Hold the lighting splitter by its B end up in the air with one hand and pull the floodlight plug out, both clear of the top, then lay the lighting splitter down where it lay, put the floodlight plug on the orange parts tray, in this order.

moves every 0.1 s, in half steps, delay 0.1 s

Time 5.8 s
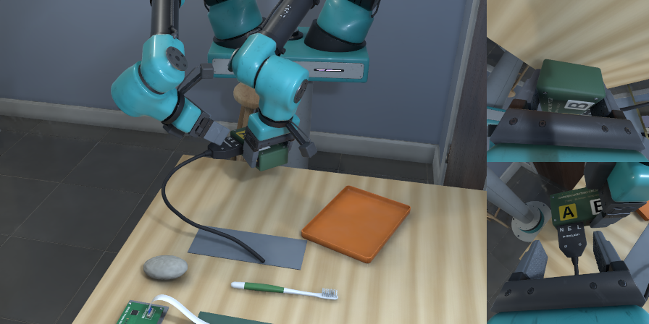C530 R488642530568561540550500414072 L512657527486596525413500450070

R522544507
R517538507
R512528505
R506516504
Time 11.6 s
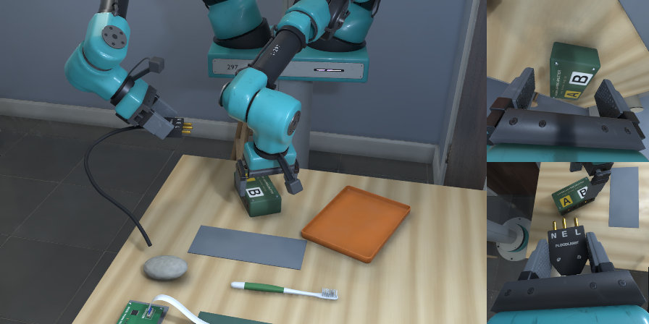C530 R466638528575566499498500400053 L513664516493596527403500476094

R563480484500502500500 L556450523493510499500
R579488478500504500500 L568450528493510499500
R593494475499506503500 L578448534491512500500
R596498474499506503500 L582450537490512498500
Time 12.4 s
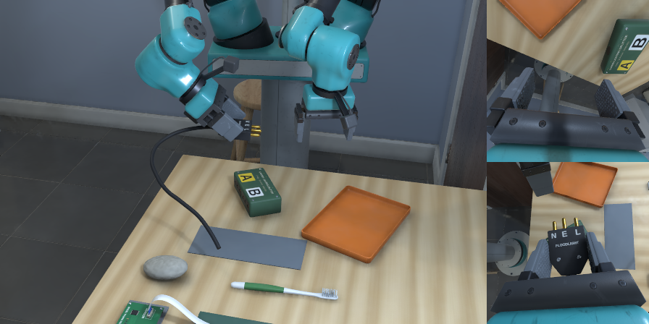C530 R505635518573568494491500400053 L546642530498599513400498494094

R595500474499504503500 L582450534490512498500
R596500474499506503500 L581450535490512498500
R596498474498506501500 L581450535490512498500
R596498474500506500500 L578452534491512500500
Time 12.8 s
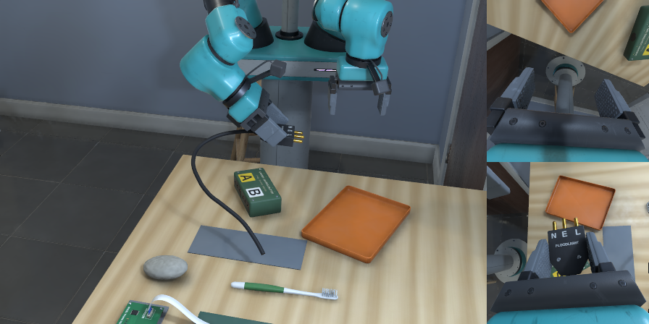C530 R526635512572569491488500401053 L564631538499600505400499503094

R596500472501506502500 L566458529493510499500
R595504474499506503500 L548470520495508498500
R593514475499506503500 L529482512
R588532475 L513492504
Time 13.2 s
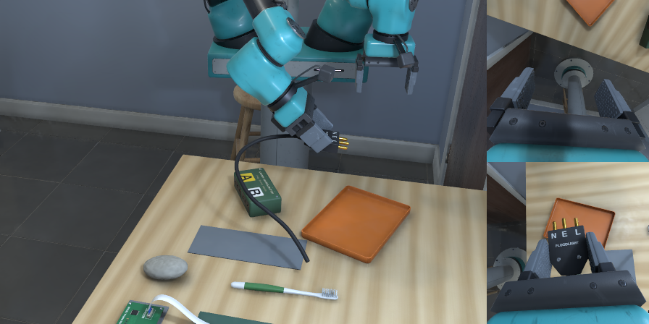C530 R548636507570570489484500401053 L575624543500600501400500510094

R575554480500504500500 L503498501500500500500
R555574485
R537588488
R523592493
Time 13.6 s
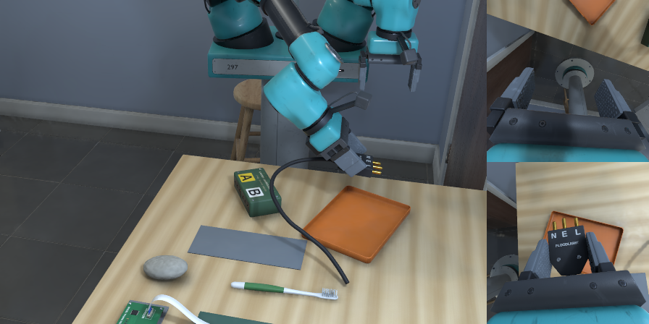C530 R561654503570571488482500402053 L576624543500600501400500510094

R513584495
R507560496
R504534498498502501500
R502514499
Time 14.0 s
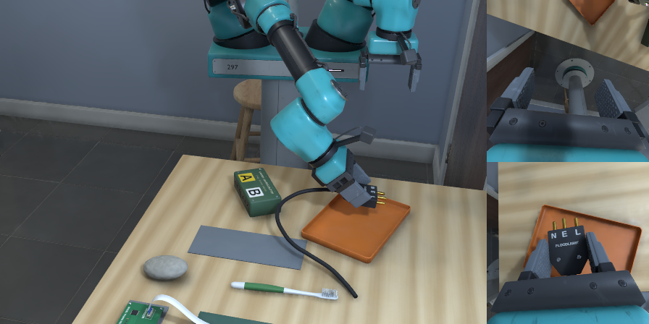C530 R563665503570570487482500402053 L576624543500600501400500510094

hold
hold
R500510500
R500522500
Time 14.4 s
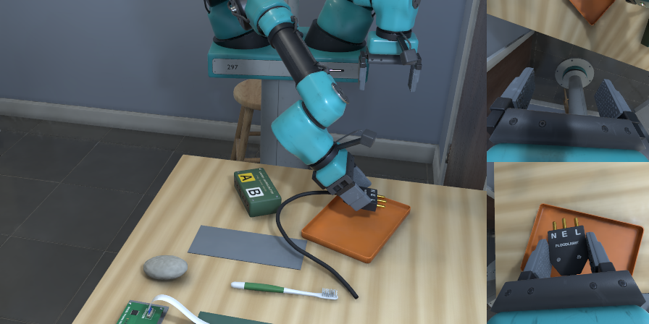C530 R563667503569571487482500402053 L576624543500600501400500510094

R500534500
R499538498
R500536500
R500522500500500500523
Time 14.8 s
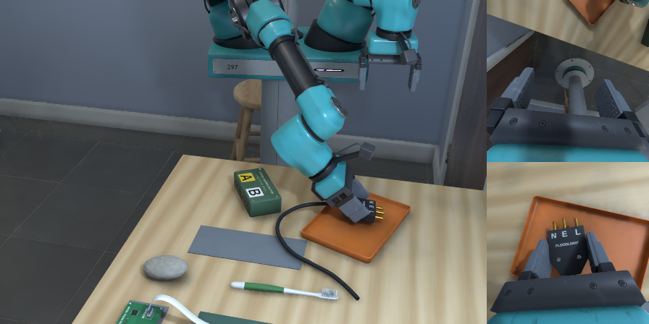C530 R563674503570571487482500402053 L576624543500600501400500510094

R500512500
hold
hold
hold
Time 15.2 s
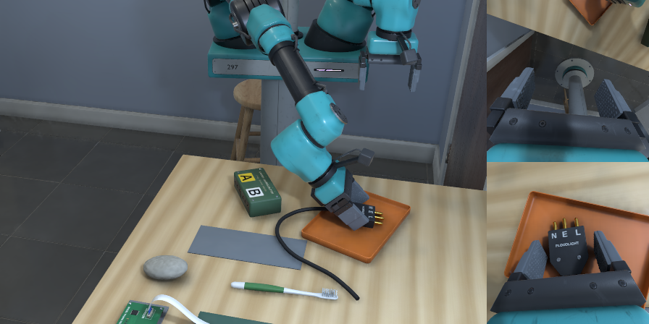C530 R563676503570571487482500402076 L576624543500600501400500510094

hold
R500498500
R496486502
R492470502
R487444502
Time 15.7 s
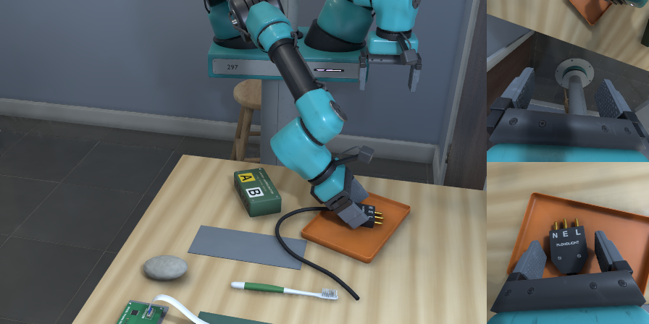C530 R562672503570571487482500402076 L576624543500600501400500510094

R484424504
R479412504
R479418504
R484436504
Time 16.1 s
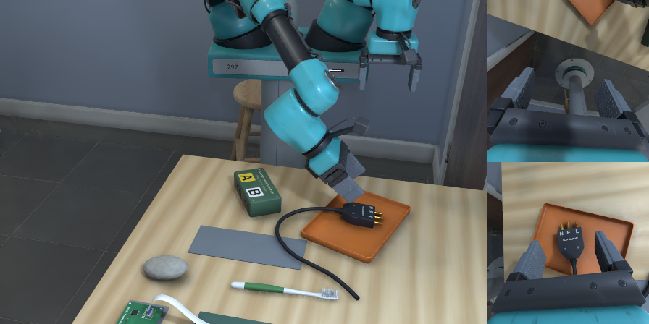C530 R558655503569571486481499402076 L576624543500600501400500510094

R490462503
R496482502
hold
hold
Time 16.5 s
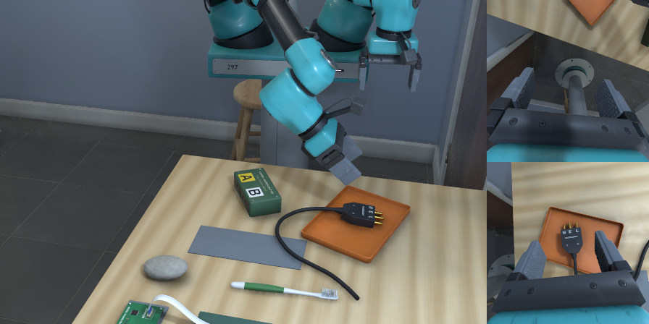C530 R557649504569571487482500402076 L576624543500600501400500510094

R499500498
hold
hold
hold
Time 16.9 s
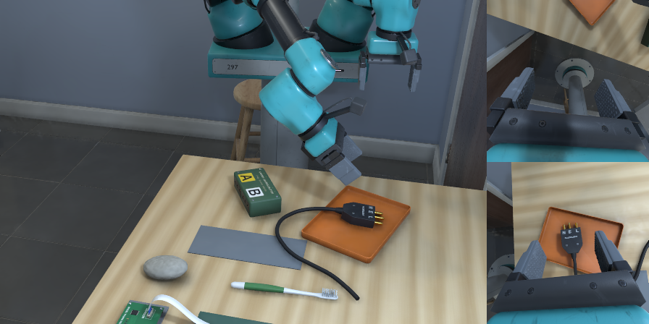C530 R557649504569571487482500402076 L576624543500600501400500510094

hold
hold
hold
hold
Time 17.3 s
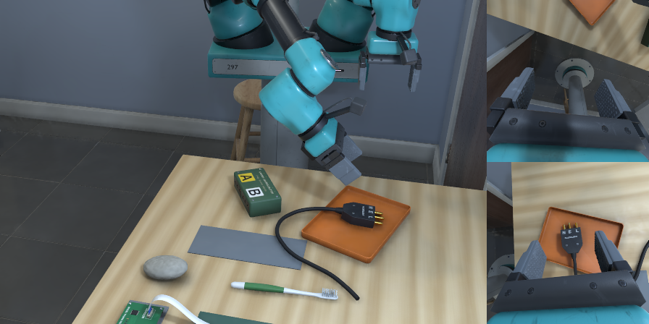C530 R557649504569571487482500402076 L576624543500600501400500510094

done
